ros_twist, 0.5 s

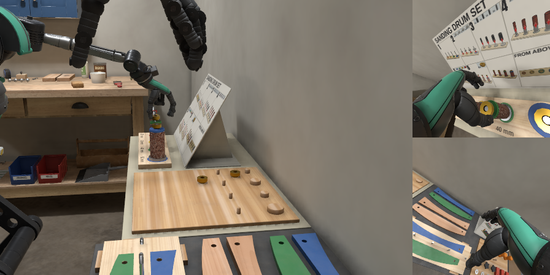R 417 -385 414, 0 0 -100, 100 0 0, 96, tips 15 -12 123, 21 106 124, 4 106 125, -13 107 122, -28 104 102. L 447 588 137, 0 0 -100, -82 -57 0, 71, tips 13 -1 124, 24 -86 125, 7 -87 125, -10 -40 66, -21 -39 59. Base. Camera 439 -808 445, 12 95 -27, 99 -12 1

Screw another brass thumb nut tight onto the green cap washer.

right_twist: {linear: {x: 0.000, y: 0.000, z: 0.000}, angular: {x: 0.00, y: 0.00, z: 0.00}}
right_gripper: {position: 0.096}
right_thumb: {thumb_x: 0.000, thumb_y: 0.000, thumb_z: 0.000}
right_index: {index_x: 0.000, index_y: 0.000, index_z: 0.000}
right_middle: {middle_x: 0.000, middle_y: 0.000, middle_z: 0.000}
right_ring: {ring_x: 0.000, ring_y: 0.000, ring_z: 0.000}
right_little: {little_x: 0.000, little_y: 0.000, little_z: 0.000}
left_twist: {linear: {x: 0.011, y: 0.041, z: -0.001}, angular: {x: 0.00, y: 0.00, z: 0.00}}
left_gripper: {position: 0.052}
left_thumb: {thumb_x: 0.003, thumb_y: -0.010, thumb_z: 0.000}
left_index: {index_x: 0.000, index_y: 0.000, index_z: 0.000}
left_middle: {middle_x: 0.000, middle_y: 0.000, middle_z: 0.000}
left_ring: {ring_x: 0.000, ring_y: 0.000, ring_z: 0.000}
left_little: {little_x: 0.000, little_y: 0.000, little_z: 0.000}
cmd_vel: {linear: {x: 0.000, y: 0.000}, angular: {z: 0.002}}
